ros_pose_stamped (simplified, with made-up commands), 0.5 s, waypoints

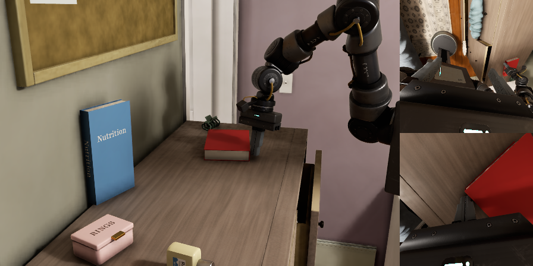R 344 -479 24, 17 -3 -99, 12 -99 5, 0. L 367 68 349, 3 -27 -96, 21 -94 27, 110. Camera 1321 199 458, -70 -64 -31, -67 74 -1
right_pose: {position: {x: 0.3440, y: -0.4785, z: 0.0244}, orientation: {x: 0.994, y: 0.061, z: 0.082, w: 0.022}}
right_gripper: {position: 0.0000}
left_pose: {position: {x: 0.3674, y: 0.0679, z: 0.3487}, orientation: {x: 0.985, y: 0.107, z: 0.000, w: 0.138}}
left_gripper: {position: 0.1100}

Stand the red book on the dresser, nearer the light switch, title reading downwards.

right_pose: {position: {x: 0.4055, y: -0.5306, z: 0.0244}, orientation: {x: 0.995, y: -0.052, z: 0.087, w: 0.017}}
right_gripper: {position: 0.0050}
left_pose: {position: {x: 0.3679, y: 0.0694, z: 0.3484}, orientation: {x: 0.985, y: 0.107, z: -0.003, w: 0.135}}
